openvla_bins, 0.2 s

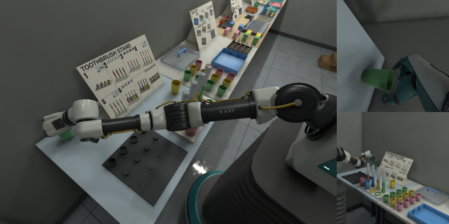R -447 63 643, -50 3 87, -77 45 -46, 47, tips 15 4 124, 15 89 126, 6 43 74, -10 40 66, -21 40 59. Base. Camera 643, 8 -65 -76

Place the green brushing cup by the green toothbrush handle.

127 131 132 128 128 128 126 128 128 128 128 128 128 128 128 128 128 128 128 128 128 128 128 128 128
